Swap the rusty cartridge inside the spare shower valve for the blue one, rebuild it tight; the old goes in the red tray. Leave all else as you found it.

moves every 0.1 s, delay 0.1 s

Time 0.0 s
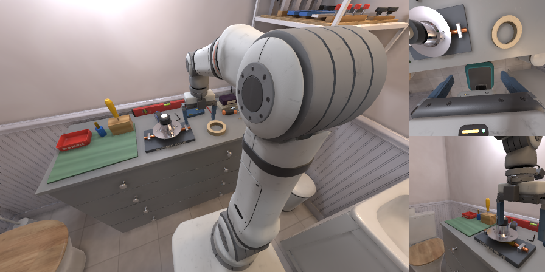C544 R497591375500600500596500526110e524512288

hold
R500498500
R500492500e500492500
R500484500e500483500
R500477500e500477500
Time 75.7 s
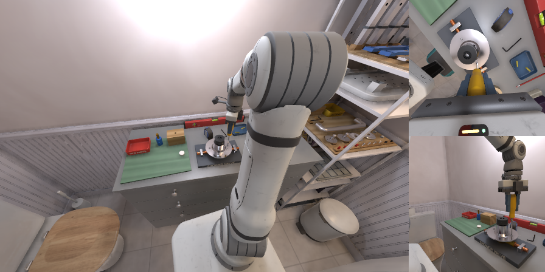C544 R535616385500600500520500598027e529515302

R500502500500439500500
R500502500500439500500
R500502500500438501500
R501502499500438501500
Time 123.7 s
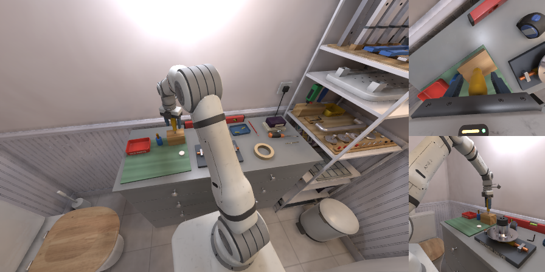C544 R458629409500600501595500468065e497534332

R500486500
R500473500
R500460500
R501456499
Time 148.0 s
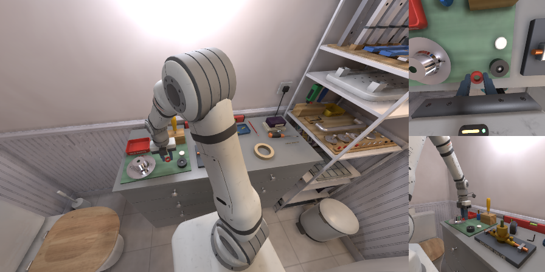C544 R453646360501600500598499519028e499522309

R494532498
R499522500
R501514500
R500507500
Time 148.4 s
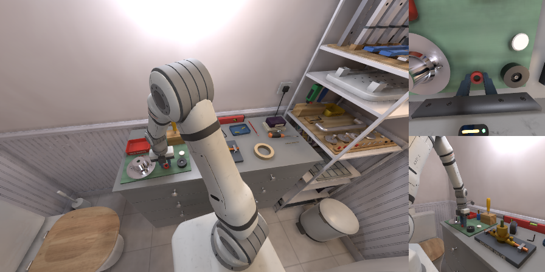C544 R450658360500600500598500520028e490527315

R500502500
R500501500
hold
hold
R500500500
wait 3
R500500500500500500537
hold
hold
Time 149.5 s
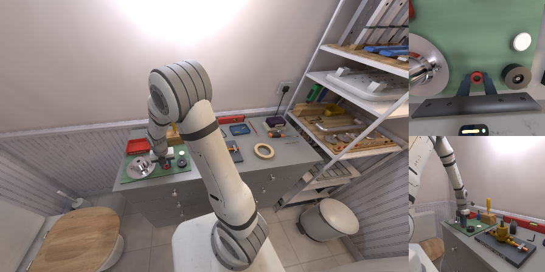C544 R450659360500600500598500520028e490528316

hold
hold
hold
hold
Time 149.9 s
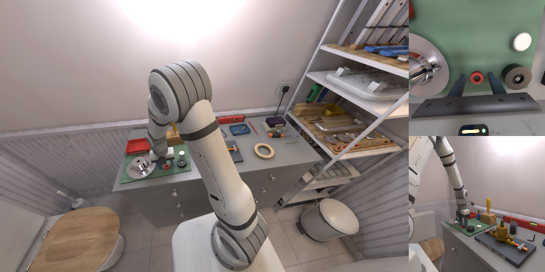C544 R450659360500600500598500520058e490528316

hold
R500496500
R500487500
R501474500
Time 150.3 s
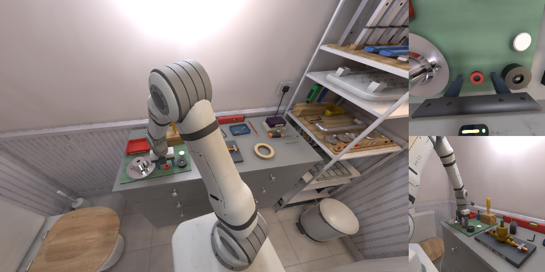C544 R450659360500600500598500520065e490528316

R503459501
R507449502
R512446504499501500500
R518448506499507500500
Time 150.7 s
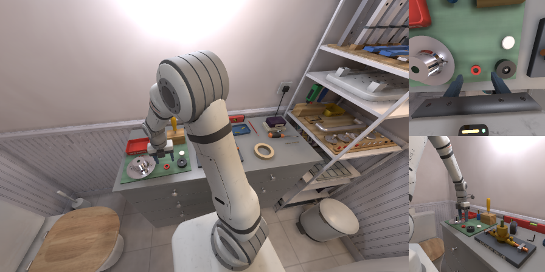C544 R451643360500600500598500520065e498522308

R525455509500523500500
R530463510500539500500
R533473511500550500500
R535481512500555499500
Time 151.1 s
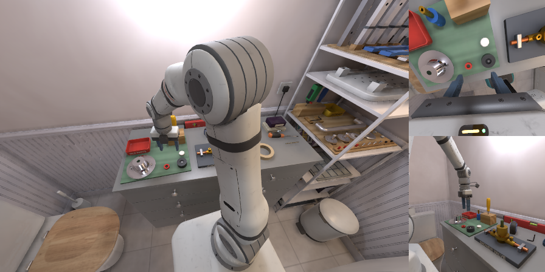C544 R461624363499600500599501490065e509516300

R537489513500558499500
R538494513500558500500
R539497513500558500500
R539499513500558499500
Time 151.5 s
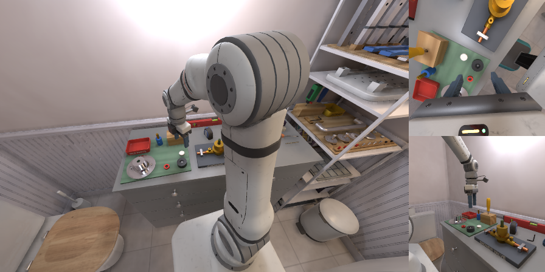C544 R477618368499600500561500420065e516514296

R539500513500558499500
R539501513500558499500
R539501513500558500500
R539502513501558500500
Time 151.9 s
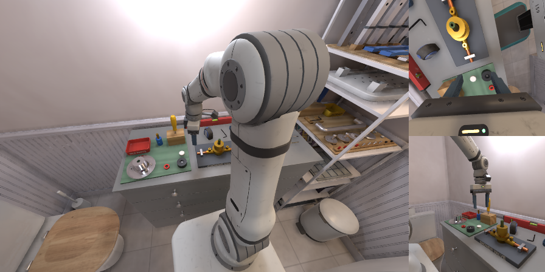C544 R493618373500600499481499402065e520514297

R538503513501558499500
R539507513500555499500
R541514514500548499500
R538520513500536499500
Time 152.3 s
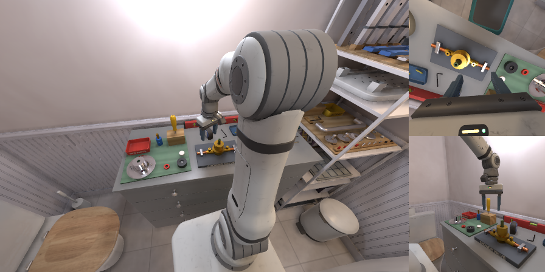C544 R510620379499600500415499447065e523514299

R528524509500519500500
R516523505500506500500
R507517502
R502510500
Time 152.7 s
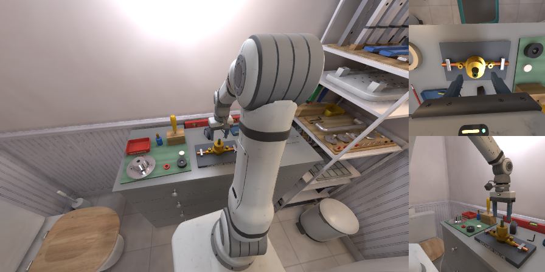C544 R522629383499600500402499479065e526516306

hold
R500501500
hold
hold
hold
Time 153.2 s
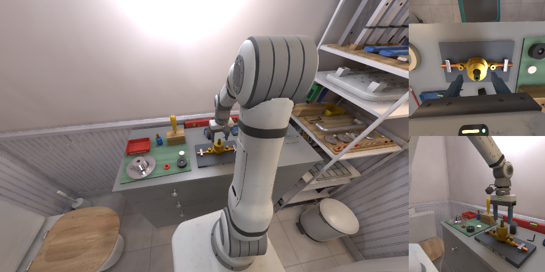C544 R523632383500600500402500478065e526517308

R499510500
R499520500
R499525499
R500523499
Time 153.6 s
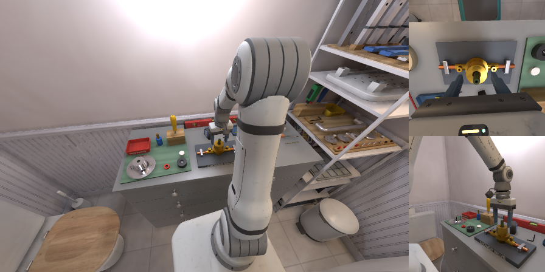C544 R522637383500600500402500478065e525518311

R500518499
R500512500
R500506500
hold
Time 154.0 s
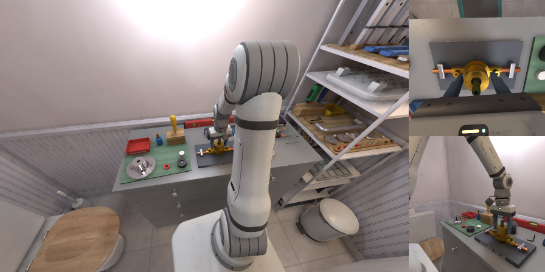C544 R522644383500600500402500478065e525520316

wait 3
R500500500500500500460
R500500500500500500460
R500500500500500500460
R500499500500500500460
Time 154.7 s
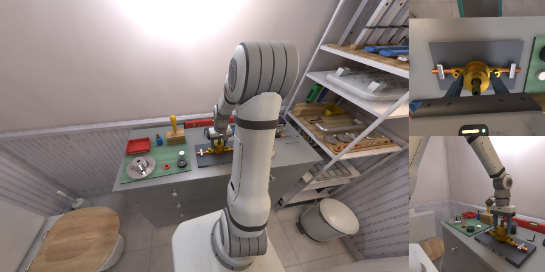C544 R522644383500600500402500478057e525520316

R500499499500500500460
R499499499500500500490
R499499499500488500490
R499499500500465500490
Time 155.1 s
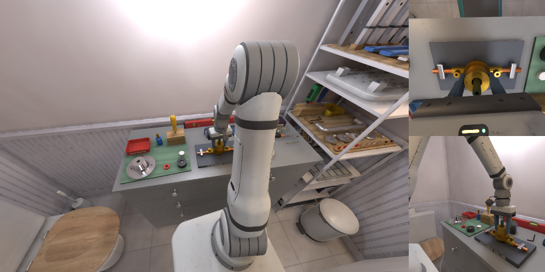C544 R522644383500600500403500477052e525520316

R500499500500448500500
R500499500500441500500
R500499500500441500500
R500499500500441500500
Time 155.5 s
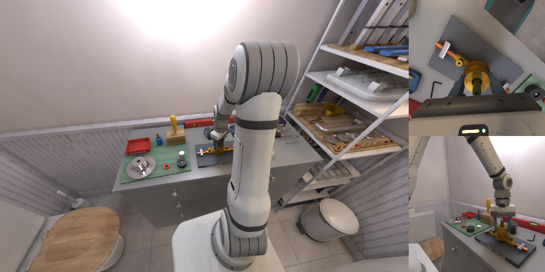C544 R523644383500600500443500418052e525520316

R500499500500441500500
R500499500500441500500
R500499500500441500500
R500499500500441500500
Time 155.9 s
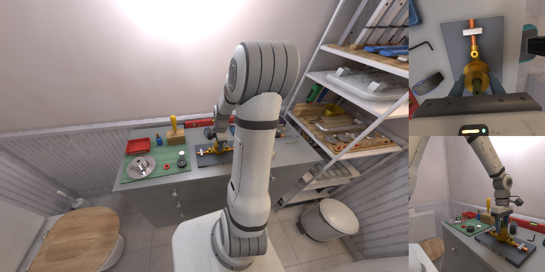C544 R522644383500600500523500403052e525520316

R500499500500441500500
R500499500500441500500
R500499500500441500500
R500499500500441500500
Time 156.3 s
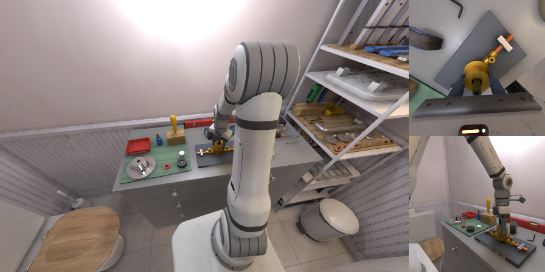C544 R522644383500600500588500453052e525520316

R500499500500441500500
R500499500500441500500
R500499500500441500500
R500499500500441500500
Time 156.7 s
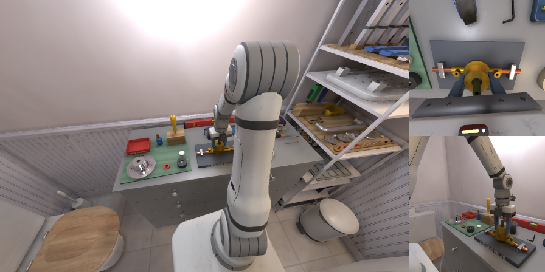C544 R523644383500600500594500535052e525520316

R499499500500441500500
R499499500500441500500
R499499500500441500500
R499499500500441500500
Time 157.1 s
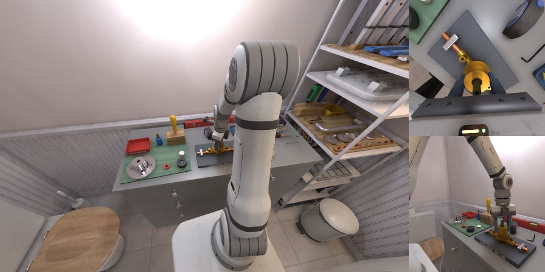C544 R522644383500600500535500594052e525520316

R499499500500441500500
R499499500500441500500
R499499500500441500500
R499499500500441500500
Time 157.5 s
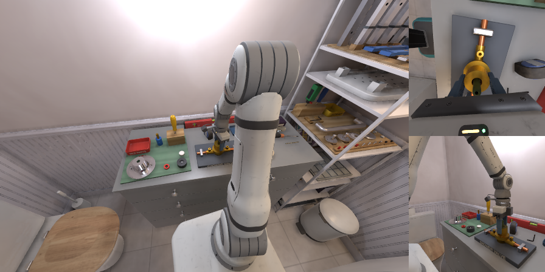C544 R522644383500600500453500588052e525520316

R499499500500441500500
R499499500500441500500
R499499500500454500500
R500499500500477500500
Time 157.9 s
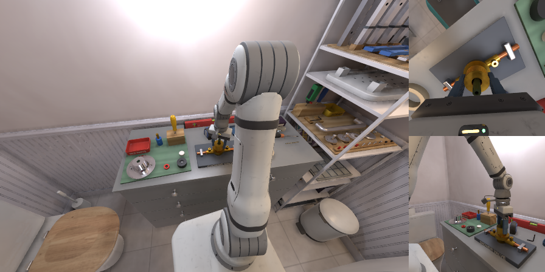C544 R522644383500600500403500525052e525520316

R500499500500493500500
hold
hold
R500500500500501500511
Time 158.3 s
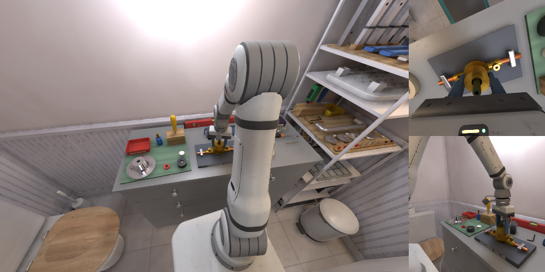C544 R522644383500600500401500513052e525520316

hold
R500500500500500500500
hold
R500499499500513500500
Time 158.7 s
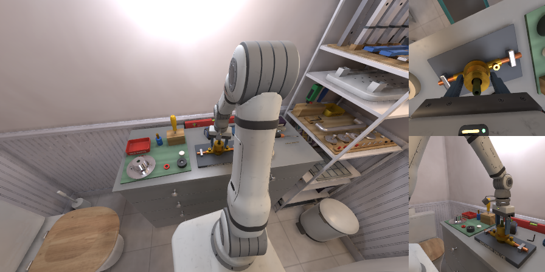C544 R523644383500600500401500513063e525520316

R500499499500535500500
R500500500500552500500
R500500500500558500500
R500500500500559500500
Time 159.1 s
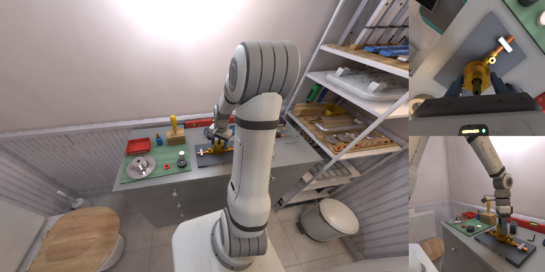C544 R522644383500600500421500562063e525520316

R500500500500559500500
R500500500500559500500
R500500500500559499500
R500500500500559499500
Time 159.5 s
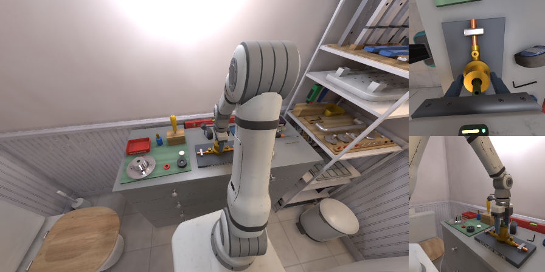C544 R522644383500600500494500600063e525520316

R500500500500559500500
R500500500500558500500
R500499499500558500500
R500499500500559500500
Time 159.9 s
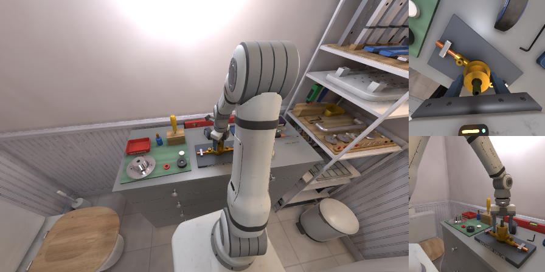C544 R522644383500600500571500571063e525520316

R500500500500559500500
R500500500500559500500
R500500500500559500500
R500500500500559500500
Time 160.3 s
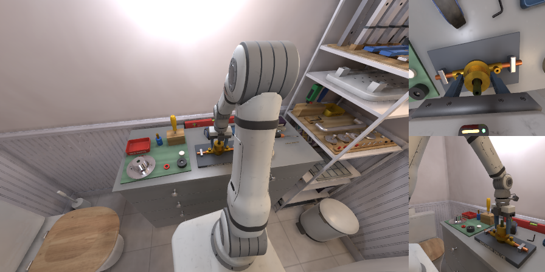C544 R522644383500600500600500493063e525520316

R500500500500559500500
R500500500501559500500
R500499500501559500500
R500499499500559500500
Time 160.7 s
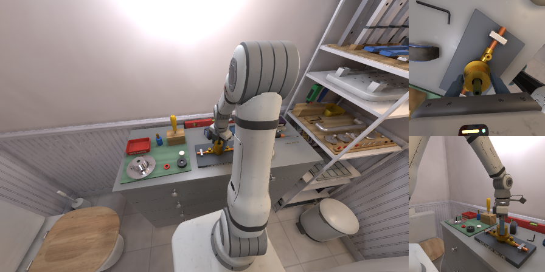C544 R522644383500600500561500421063e525520316

R500500500500559500500
R500500500500558500500
R500500500500558500500
R500500500500559500500
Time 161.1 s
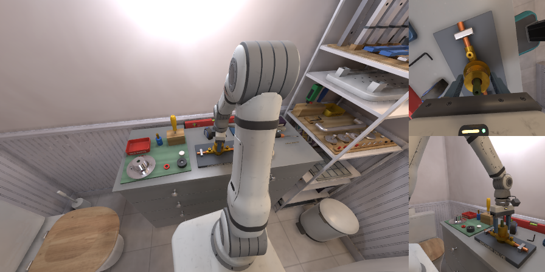C544 R522644383500600500481500402063e525520316

R500500500500559500500
R500500500500559500500
R500499500500559500500
R500499500500546500500
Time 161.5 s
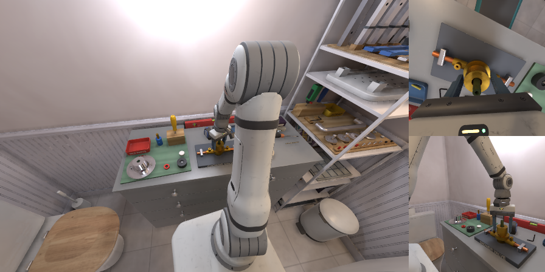C544 R522644383500600500414500449063e525520316

R500500500500524500500
hold
hold
hold
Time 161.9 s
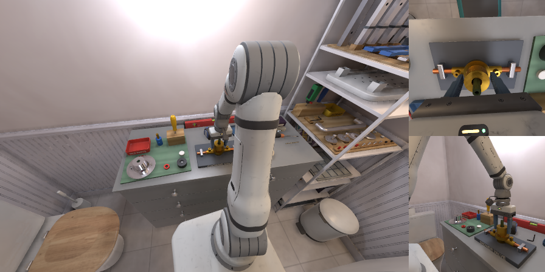C544 R522644383500600500402499479063e525520316

R500499500500499500460
R500499500500500500460
R500500500500500500460
hold
R500500500500500500460
R500500500500500500490
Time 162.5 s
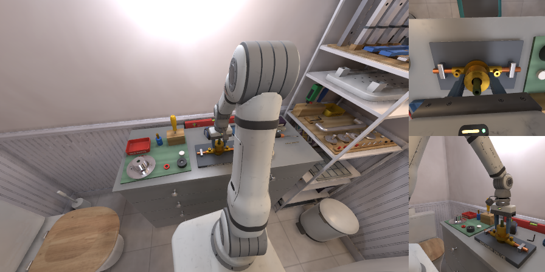C544 R522643383500600500402500479052e525520316

R500500500500487500490
R500500500500465500490
R500500500500448500500
R500500500500442500500
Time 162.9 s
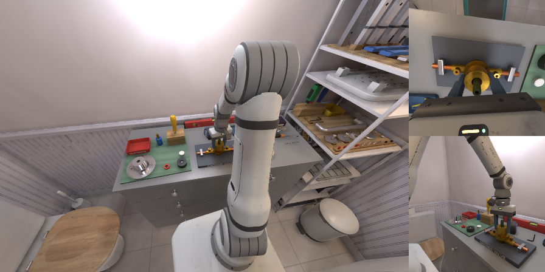C544 R522643383500600500409500458052e525520316

R500500500500441500500
R500500500500441500500
R500500500500441500500
R500500500500441500500
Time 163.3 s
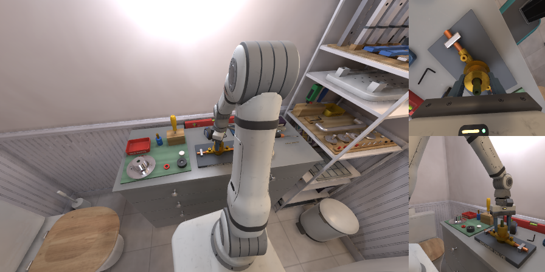C544 R522643383500600500471500404052e525520316

R500500500500441500500
R500500500500441500500
R500500500500441500500
R500500500500441500500
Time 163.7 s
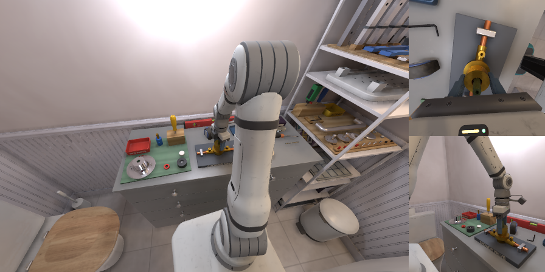C544 R522643383500600500553500415052e525520316

R500500500500441500500
R500500500499441500500
R500500500499441500500
R499500500500441500500
